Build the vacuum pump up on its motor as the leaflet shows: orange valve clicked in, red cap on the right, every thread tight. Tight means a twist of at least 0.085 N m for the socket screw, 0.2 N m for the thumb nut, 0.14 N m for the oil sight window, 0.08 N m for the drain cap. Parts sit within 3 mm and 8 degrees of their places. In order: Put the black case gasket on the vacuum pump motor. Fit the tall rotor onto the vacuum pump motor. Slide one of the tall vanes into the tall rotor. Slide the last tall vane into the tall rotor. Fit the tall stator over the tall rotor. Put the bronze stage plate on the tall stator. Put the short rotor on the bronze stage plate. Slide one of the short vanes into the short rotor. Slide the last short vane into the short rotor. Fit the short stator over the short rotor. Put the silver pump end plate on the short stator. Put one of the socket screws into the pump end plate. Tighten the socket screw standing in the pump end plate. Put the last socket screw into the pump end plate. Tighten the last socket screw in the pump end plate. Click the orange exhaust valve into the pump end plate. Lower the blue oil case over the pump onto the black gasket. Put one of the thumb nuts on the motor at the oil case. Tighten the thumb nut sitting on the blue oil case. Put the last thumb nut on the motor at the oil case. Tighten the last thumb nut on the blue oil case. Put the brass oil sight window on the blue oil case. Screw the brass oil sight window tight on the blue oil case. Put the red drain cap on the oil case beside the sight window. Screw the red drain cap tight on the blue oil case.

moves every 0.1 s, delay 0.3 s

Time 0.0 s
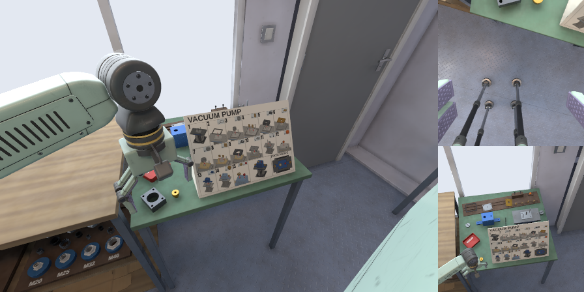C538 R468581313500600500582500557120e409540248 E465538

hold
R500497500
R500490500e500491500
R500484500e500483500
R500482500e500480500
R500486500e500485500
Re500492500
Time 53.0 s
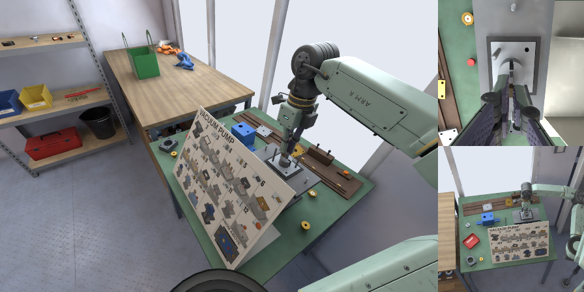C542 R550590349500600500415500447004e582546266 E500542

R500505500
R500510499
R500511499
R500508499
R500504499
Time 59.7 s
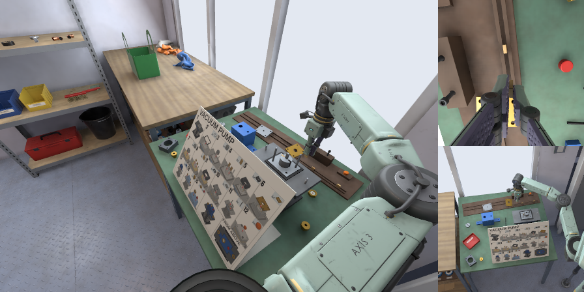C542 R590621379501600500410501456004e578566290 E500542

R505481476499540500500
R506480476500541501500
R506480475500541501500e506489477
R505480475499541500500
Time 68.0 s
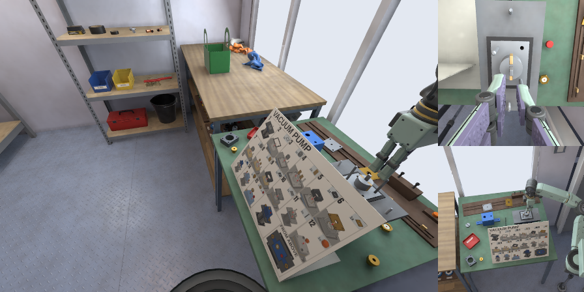C542 R602582322500600500596500527013e584545236 E500542

R496498507
R490495516500499500540
R482493528500497500540
R476492538500496500540
R471491546500496500540
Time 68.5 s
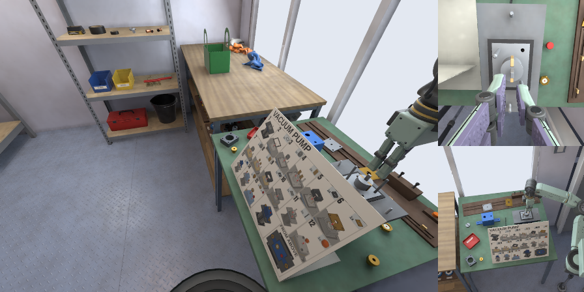C542 R601582324500600500596500527013e584545237 E500542

R469490549500496500540
R468490549501495500540e492497547
R468489549501495500540
R468490549501495500540
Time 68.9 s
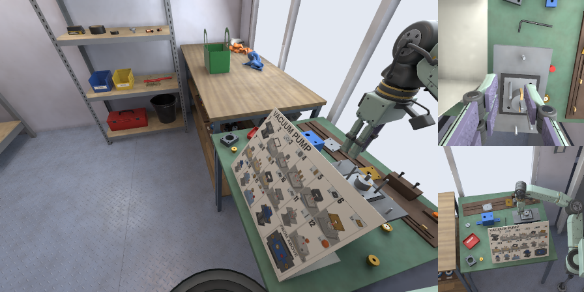C542 R591578340500600499595500532035e583542251 E500542

R468489550501496500540
R468490550501496500500
R468490550500495500500
R468490550500495499500
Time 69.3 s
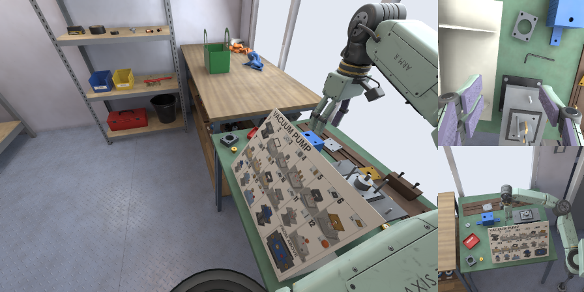C542 R577574360500600500592500539071e578540272 E500542

R468490550501495499500
R468494549501495499500
R467498548501495499500
R464508545501495500500
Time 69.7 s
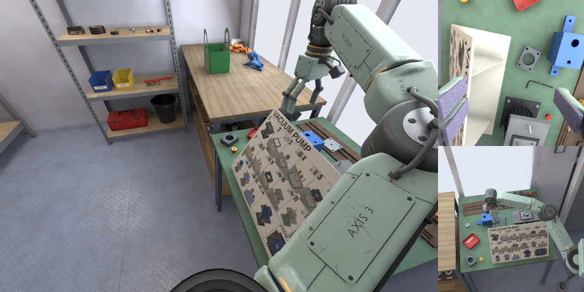C542 R564570381499600499589501545098e566538294 E500542

R463517541501494500500
R463528535501494499500
R463537529501494499500
R467544521501494499500
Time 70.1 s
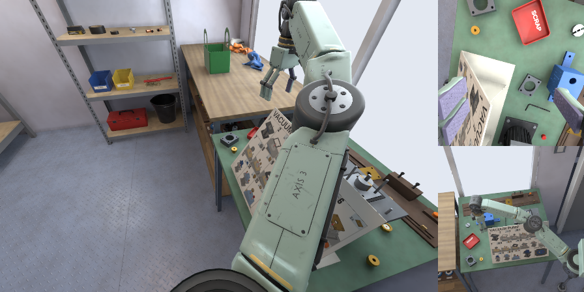C542 R550570400499600499586502551098e545540314 E500542

R469548516501494500500
R469550513501495500500
R469550511501495500500
R470549510500494500500
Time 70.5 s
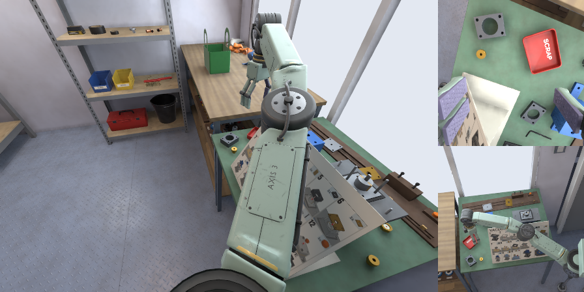C542 R535586411500600499581500559098e533548324 E500542

R470550510500494501500
R471549511500495501500
R475545509501496500500
R484538506501497500500
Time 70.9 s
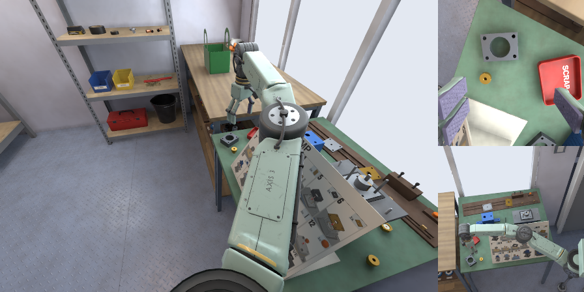C542 R522607416500600499576500565098e534557327 E500542

R492531503
R499518501
hold
hold
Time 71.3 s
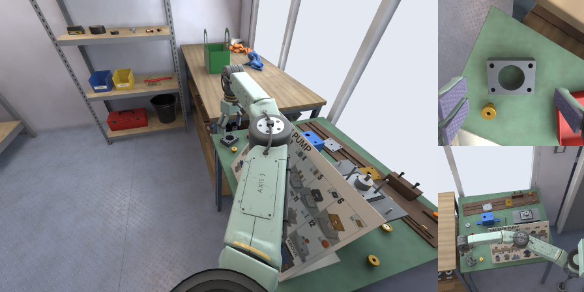C542 R513624419500600500573500569098e530566330 E500542

hold
hold
hold
R500509500
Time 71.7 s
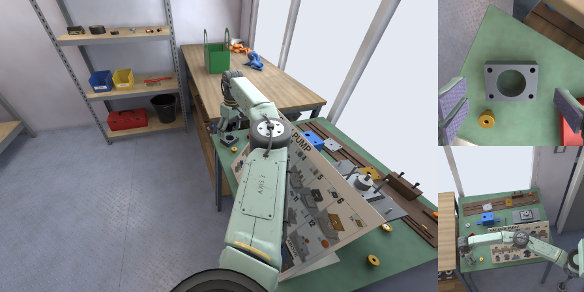C542 R513627419500600500573500569098e530568330 E500542

R500517500
R500520500
R500517500
R500515500
R500514500
R500509500
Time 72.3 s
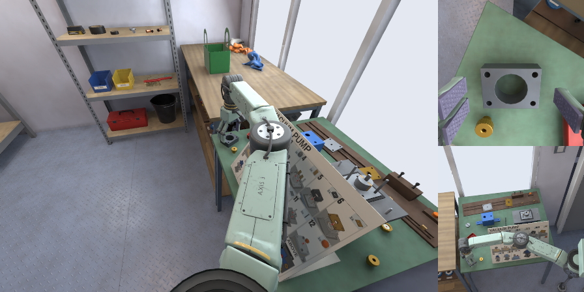C542 R513633419500600500573500569098e531571330 E500542

hold
R500500500
R500500500500500500460
R500500500500500500460
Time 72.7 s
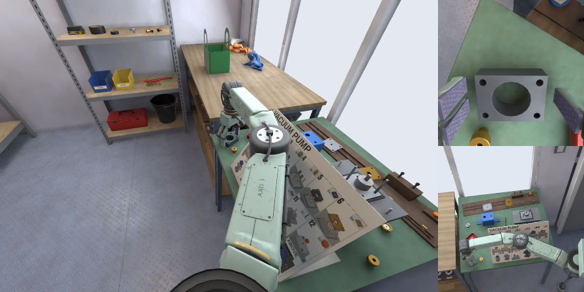C542 R513638419500600500573500569098e531574330 E500542

R500500500500500500460
R500500500500500500460
R500500500500500500460
R500500500500500500460
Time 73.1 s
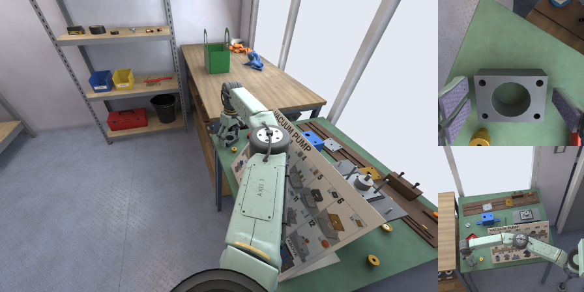C542 R513638419500600500573500569092e531574330 E500542

R500500500500500500490
R500500500500500500490
R500500500500500500490
hold
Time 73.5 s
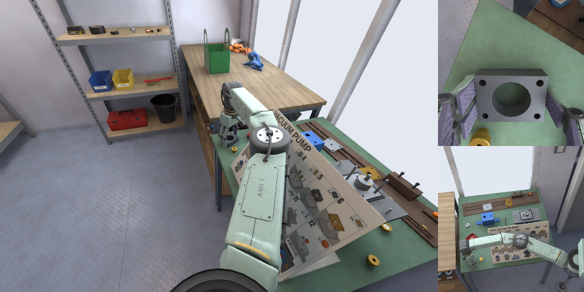C542 R513638419500600500573500569073e531574330 E500542

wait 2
R500485500
R500470498500499500500
R501459491500495500500
R501458481500491500500
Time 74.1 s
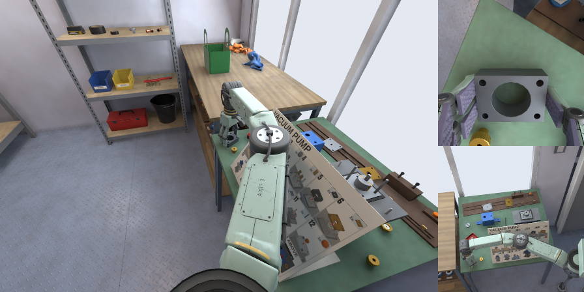C542 R513638419500600500573500569073e531574330 E500542

R502459469500486500500
R502459461500482500500
R502460457499480500500e538480472
R502460456499480501500
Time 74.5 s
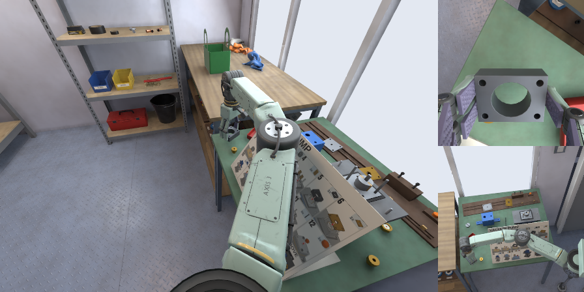C542 R513625415500600500568500573073e536566327 E500542

R502461455499480501500
R502460455499480500500
R502460455499479500500
R502460456499479500500
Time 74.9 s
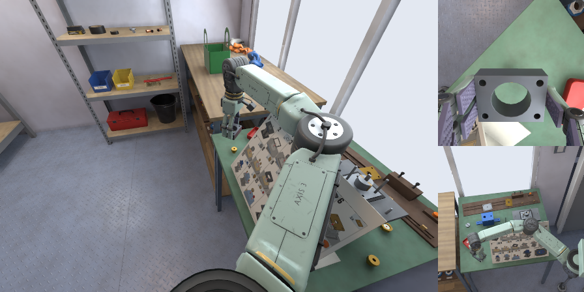C542 R514609398500600501546499589073e552557316 E500542

R502460455499479500500
R502459455499479500500
R502460456499480500500
R501460456499479501500e513490476
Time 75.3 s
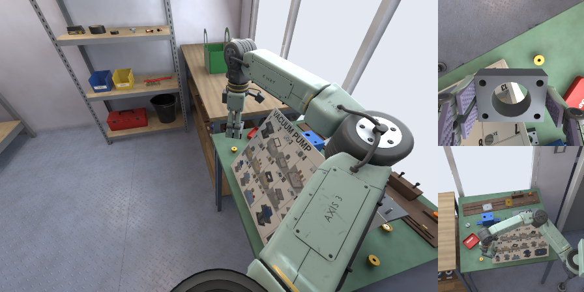C542 R515593380500600501518499598073e563549304 E500542

R501462457499480500500e511493479
R502463458499481500500e509492480
R502469465499484500500
R501478475499488500500
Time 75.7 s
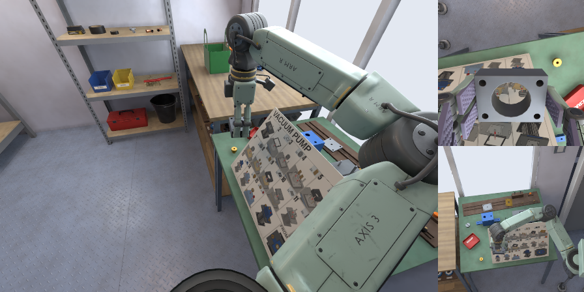C542 R515577362500600501488499599073e569542293 E500542

R501487487
R500494495
hold
R500499500
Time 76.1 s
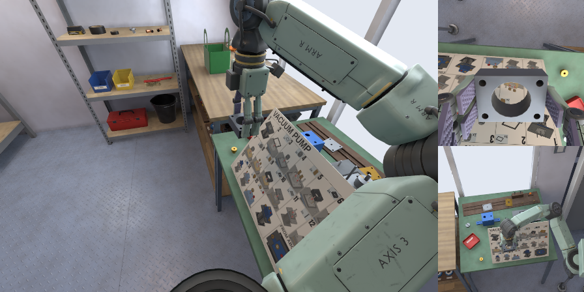C542 R516565347500600501466499594073e572540285 E500542

hold
B500495499
B499487497
B497478495
B496471494
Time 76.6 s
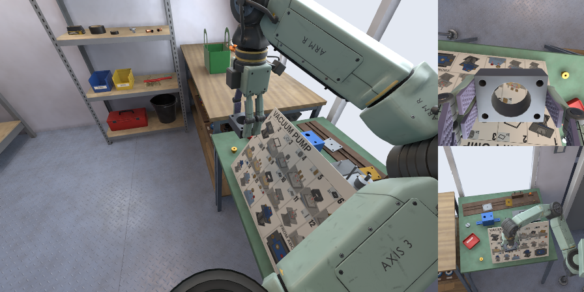C542 R516564346500600500465500594073e572539285 E500542

B496465493
B496462492
B496462492
B496463492
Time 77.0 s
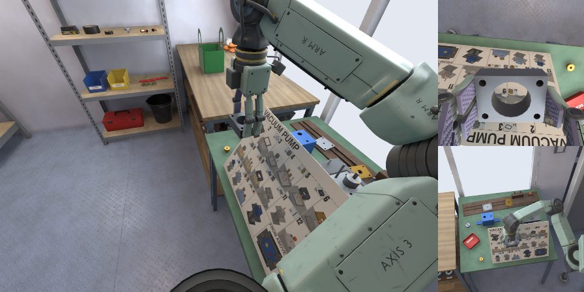C542 R516564346500600500465500594073e572539285 E500542

B497468493
B497473494
B498482496
B499490498
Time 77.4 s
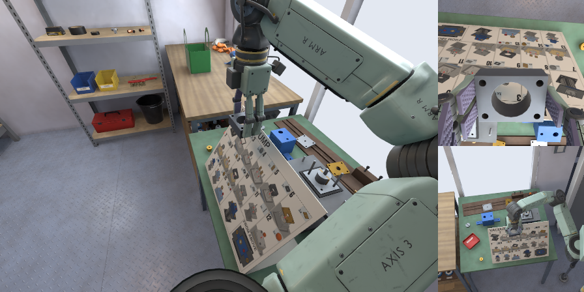C542 R516564346500600500465500594073e572540285 E500542

B500495499
B500492498
B500485497
B500476495
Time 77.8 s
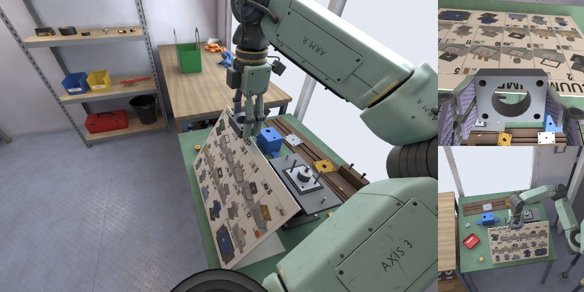C542 R516564346500600500465500594073e572540285 E500542

B500469494
B501464493
B501461492
B501459492
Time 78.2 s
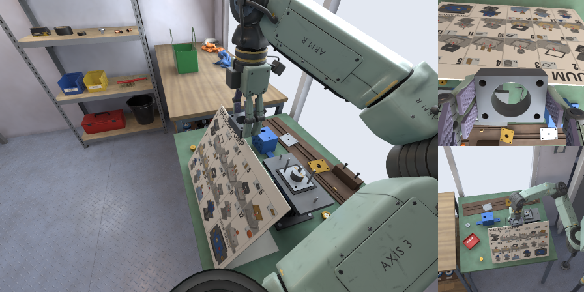C542 R516564346500600500465500594073e572539285 E500542

B500460492
B500463493
B500467493
B501473495
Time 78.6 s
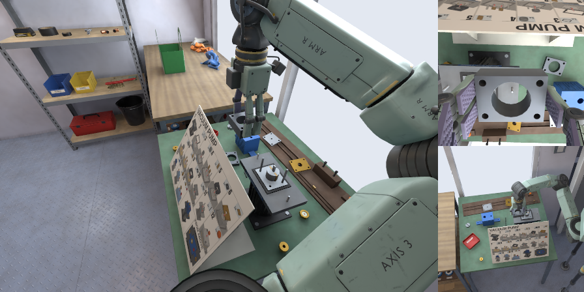C542 R516564346500600500465500594073e572539285 E500542

B501481496
B500488498
hold
hold
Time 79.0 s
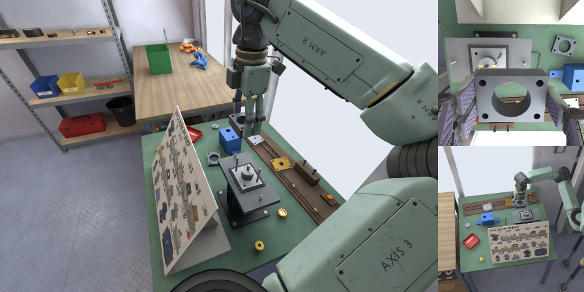C542 R516564346500600500465500594073e572540285 E500542

hold
hold
hold
hold
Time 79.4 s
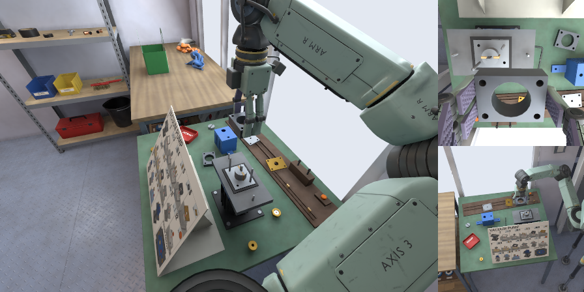C542 R516564346500600500465500594073e572540285 E500542

hold
R500509492
R500520483
R500530476
